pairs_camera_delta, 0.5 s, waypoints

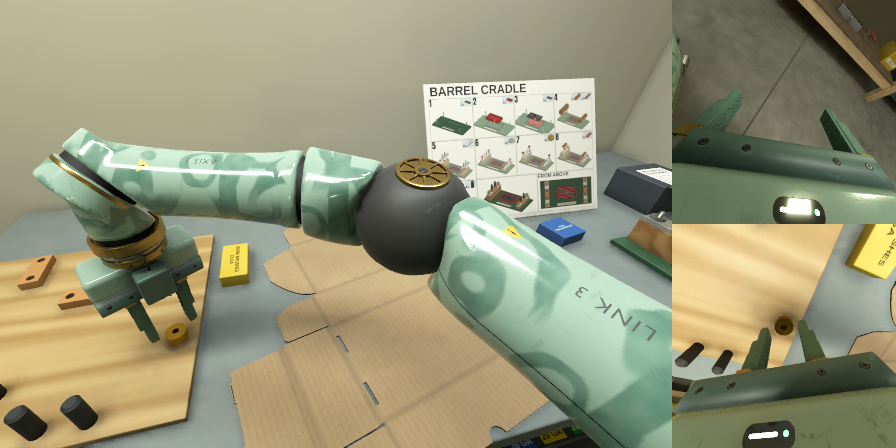R -221 129 408, 0 82 57, 71 -40 57, 38. L -284 939 134, 29 88 -38, -82 2 -57, 110. Base. Head -14 34. Camera 1234, 0 -83 -56

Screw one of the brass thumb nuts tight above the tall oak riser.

R: position x=+0 y=+20 z=+14 | L: position x=+0 y=+0 z=+0 | base forward=+0 left=+0 turn_left=+0.0
